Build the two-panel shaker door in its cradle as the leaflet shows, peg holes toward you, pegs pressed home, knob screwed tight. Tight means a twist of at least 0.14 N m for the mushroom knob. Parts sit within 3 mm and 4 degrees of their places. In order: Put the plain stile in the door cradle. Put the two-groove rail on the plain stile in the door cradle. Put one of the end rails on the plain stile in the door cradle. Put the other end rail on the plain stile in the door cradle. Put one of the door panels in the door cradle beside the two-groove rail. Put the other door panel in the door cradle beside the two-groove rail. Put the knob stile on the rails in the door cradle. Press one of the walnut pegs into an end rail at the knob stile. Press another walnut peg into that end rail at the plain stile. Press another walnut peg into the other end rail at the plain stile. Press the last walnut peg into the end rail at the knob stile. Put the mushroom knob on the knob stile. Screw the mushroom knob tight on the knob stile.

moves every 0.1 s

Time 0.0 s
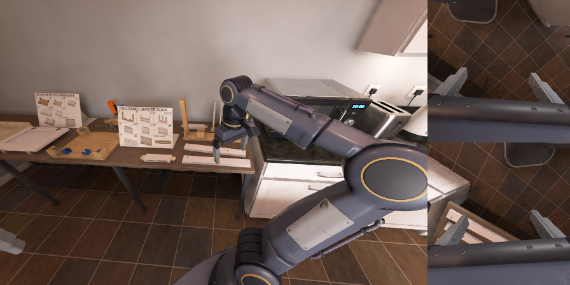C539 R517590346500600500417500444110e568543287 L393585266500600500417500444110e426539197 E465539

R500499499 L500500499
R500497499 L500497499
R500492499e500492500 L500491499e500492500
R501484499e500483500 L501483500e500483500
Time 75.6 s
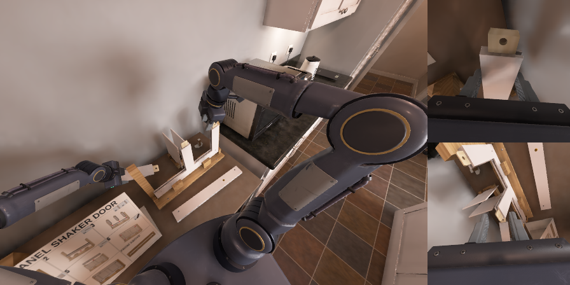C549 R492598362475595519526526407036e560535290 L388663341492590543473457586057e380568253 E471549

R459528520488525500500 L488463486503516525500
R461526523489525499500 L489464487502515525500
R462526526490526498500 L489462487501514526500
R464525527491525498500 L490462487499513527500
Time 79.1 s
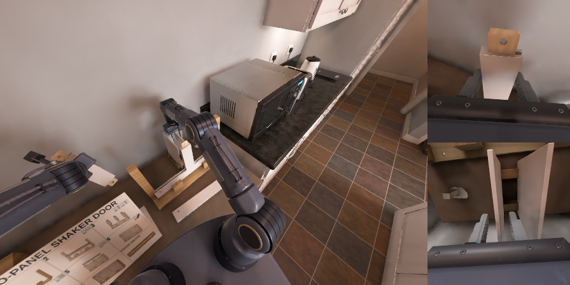C549 R448661402501600501426501433036e492582340 L375615325440560553553480583057e409538227 E471549

R501499499500500500464
hold
hold
hold
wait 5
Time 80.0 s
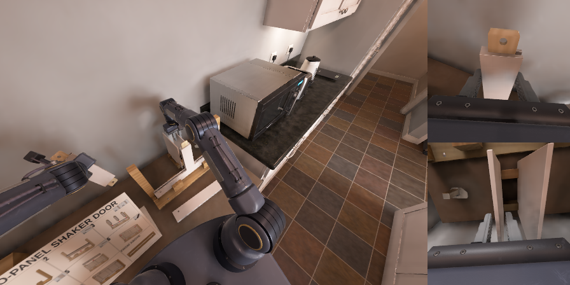C549 R448661402501600500426501433016e492582340 L375615325440560553553480583057e409538227 E471549

hold
hold
R502499500
hold
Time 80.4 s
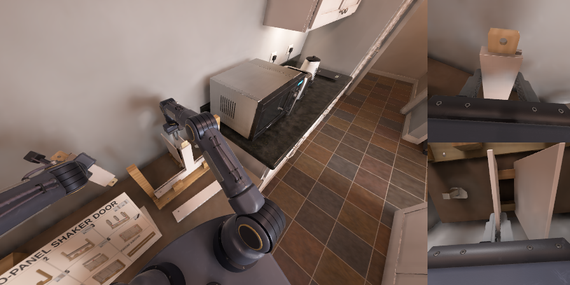C549 R448661402501600500426501432005e492582340 L375615325440560553553480583057e409538228 E471549

hold
R501499499
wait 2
R501487499 L505486492
R501476499 L511472484500501501500
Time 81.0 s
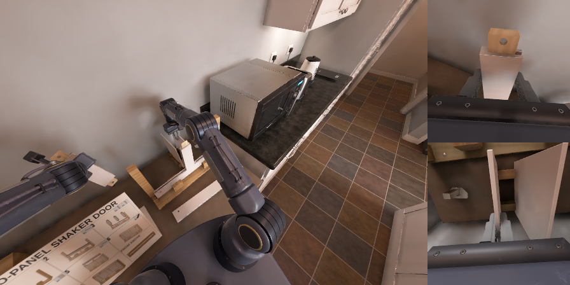C549 R448660402501600500426501433005e493581340 L376614324440561553552480583057e411538226 E471549

R501468499 L522458476500502503500
R502470498 L532453473500503504500
R501481499 L542455475500504505500
L550463480500504505500
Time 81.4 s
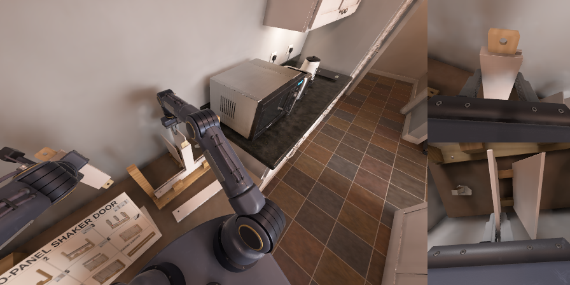C549 R448649402501600501426501433005e493578339 L385599316440558555556482581057e425535209 E471549

L558474485500504506500e520503475
L563485489500504506500e508502487
R501498499 L565500494500504506500
L564511499500505505500
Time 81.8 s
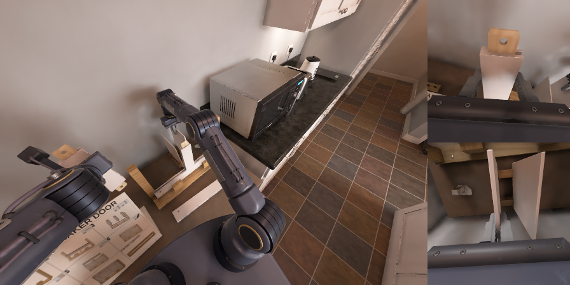C549 R448649402501600500426501433005e493578339 L411590309438552559562487577057e429535203 E471549

L559524504500505505500
L552532507500504505500e456502591
L544542512500504506500e469509612
L535548515500504506500
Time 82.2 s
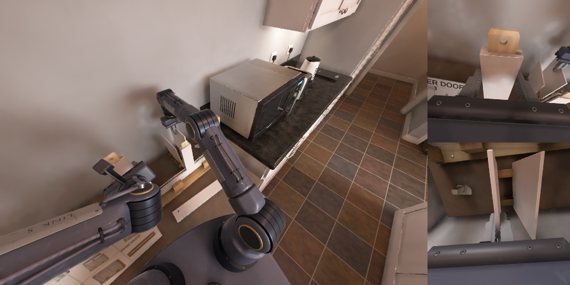C549 R448649402501600501426501433005e493578339 L432603312438548562568493573057e415536234 E471549

L522555519500504506500
L508556522501504506500
L495553524500503505500
L487544524500503504500
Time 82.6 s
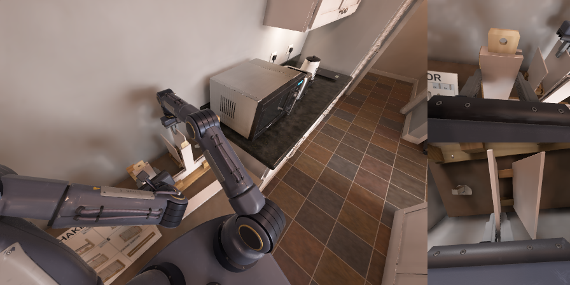C549 R448649402501600501426501433005e493578339 L437623319437542565571498570057e418547271 E471549

L483532521500502503500e491526529
L485523516
L490511509
hold
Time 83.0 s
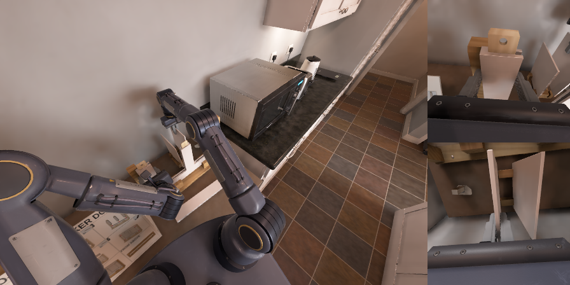C549 R448649402501600500426501433005e493578338 L431635328437540567573500569057e415555279 E471549

hold
hold
hold
L500500500
L499500501
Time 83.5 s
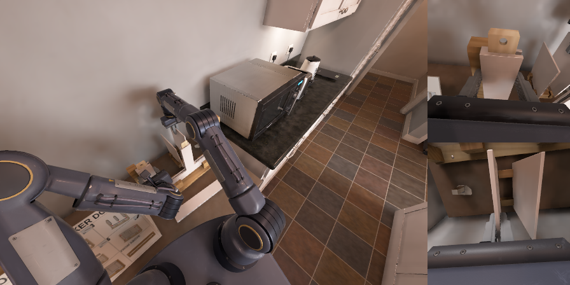C549 R448649402501600500426501433005e493578339 L431636328437541567573500569057e415555279 E471549

L499502501
L499503500
L500504500
L500504499
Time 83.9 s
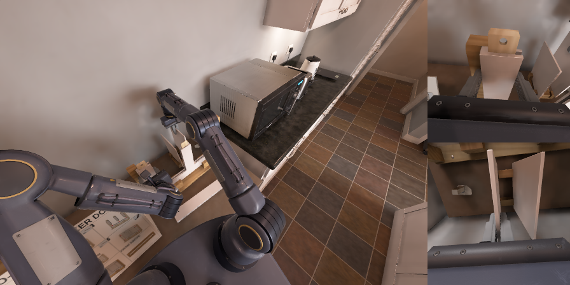C549 R448649402501600500426501433005e493578339 L430637329437541566573500569057e415556281 E471549

L501504499
L501505499
L501505499
L500505499
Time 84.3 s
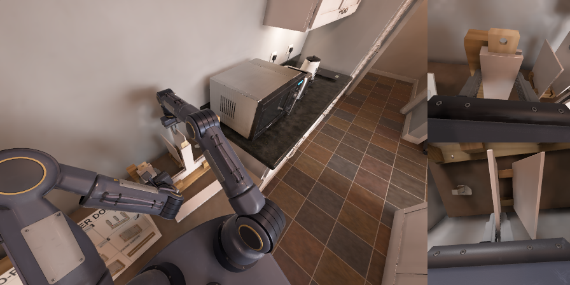C549 R448649402501600500426501433005e493578339 L430639329437540567573500569057e415558283 E471549

L500504499
L500504499
L501505499
L501505499
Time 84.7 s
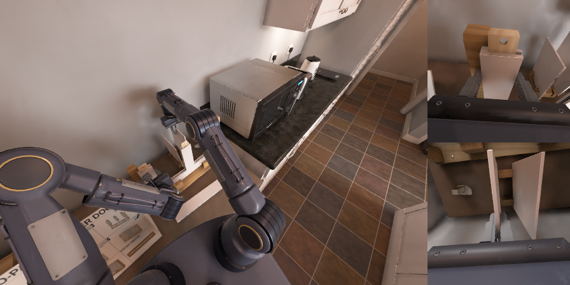C549 R448649402501600500426501433005e493578339 L430641329437541566573500569057e416559284 E471549

L501505499
L501504499501500500500
L500504499
L500504499
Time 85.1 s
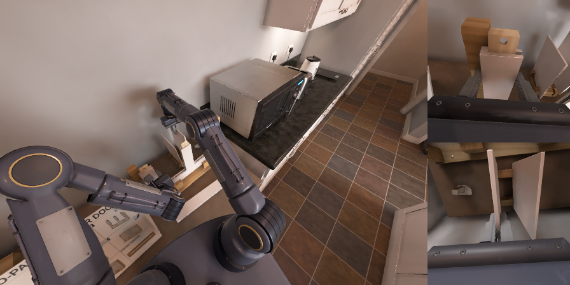C549 R448649402501600500426501433005e493578339 L430644329437540567573500569057e416561287 E471549

L500504499
L501503499
L501503499
L501502499
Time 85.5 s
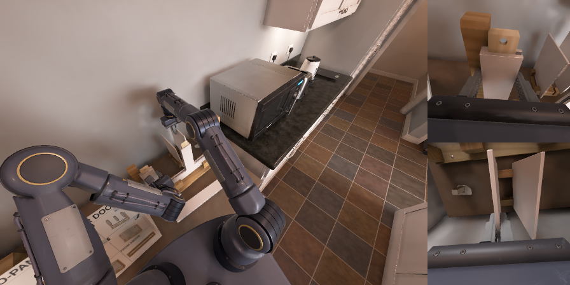C549 R448649402501600500426501433005e493578339 L430646329437540567573500569057e417563288 E471549

L501502499
hold
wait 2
L500500499500500500516
L500499499
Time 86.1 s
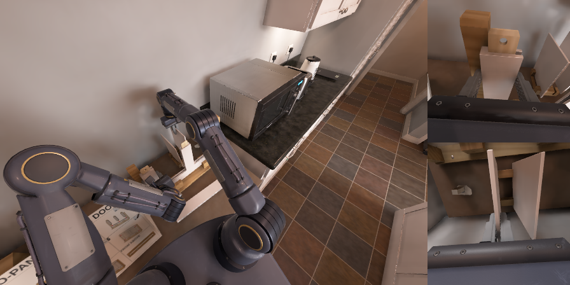C549 R448649402501600500426501433005e493578339 L430646329437540567573500569057e417563289 E471549

hold
hold
hold
L501499499
hold
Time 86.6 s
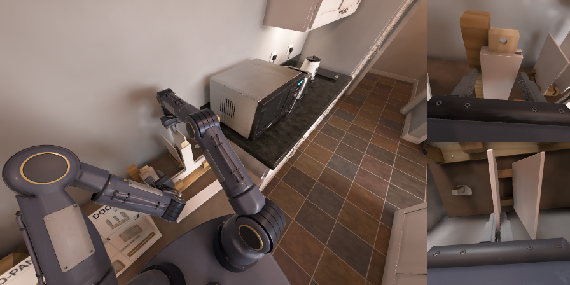C549 R448649402501600500426501433005e493578339 L430646329437540567573500569073e417563288 E471549

R502497499500499500500 L502498498
R507485498500496500500 L506495492
R513471496500492500500 L513491486
R517458495500483501500 L519488480e520488499
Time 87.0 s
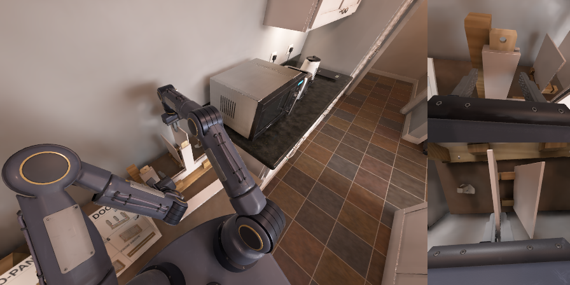C549 R451641401501600501432501427005e495574338 L434643325437540567573500569073e419562288 E471549

R519452495500474500500 L521484479e524484495
R520450496500471500500 L517474489
R519450496499470500500 L509462500
R519449495499469500500 L501449507
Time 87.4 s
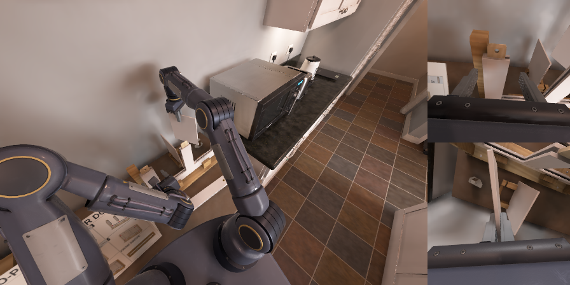C549 R458624400500600500463500407005e502565335 L439634322437540567573500569073e424553281 E471549

R519451494500470500500 L495442508
R520450493500470500500 L490437506e479471436
R521450491500469500500 L488436501
R522451489500469500500 L485437496
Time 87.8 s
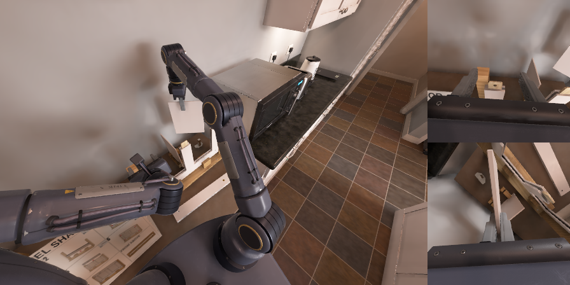C549 R467601397500600500511500401005e508559333 L435606324437540567573500569073e417540256 E471549

R523453487500470500500 L484440492
R526455483500469500500 L479441487500500499500
R527460479500470500500 L475445482
R529468474500472500500 L469455474
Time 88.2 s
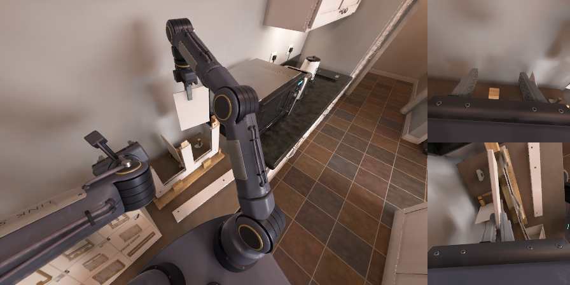C549 R476586392500600500547500412005e516552328 L428586320438541567573499569073e417535224 E471549

R528478471500475500500 L463468467
R522492474500483500500 L458489463
R514503481500491500500 L459509464
R506505490 L464525470
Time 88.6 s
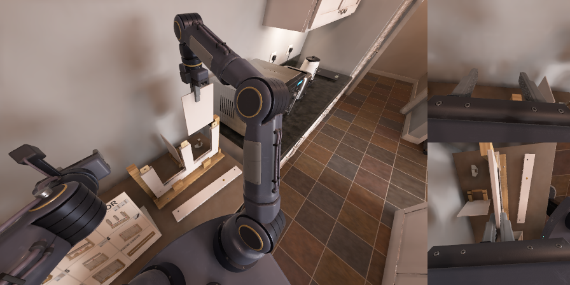C549 R485582382500600500568500427005e527543320 L409581306437540567573499569073e431539194 E471549

L471531477
R501499499 L480529484
L488522489
L495511494500500500500
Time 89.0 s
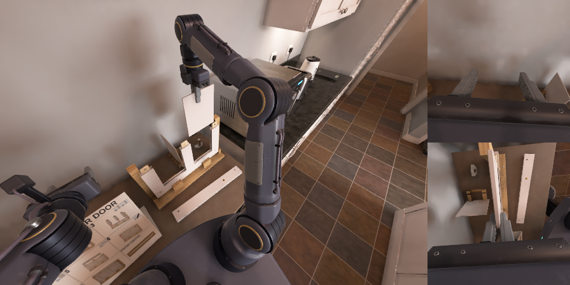C549 R485582381500600500568500427005e529542319 L402591300438541567573499569073e437541187 E471549

L499503497
hold
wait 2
R500499498
R499500497
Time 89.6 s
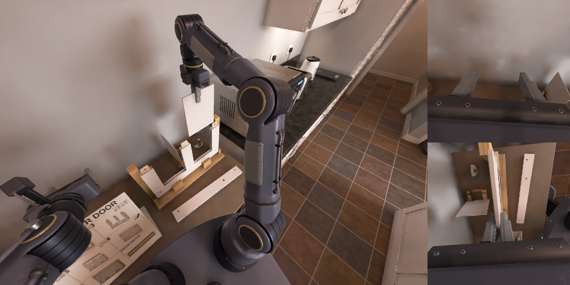C549 R485582381500600500568500427005e529542319 L401592300438541567573499568073e437541187 E471549

R497500496
R497500495
R497501495501499499500
R498501496
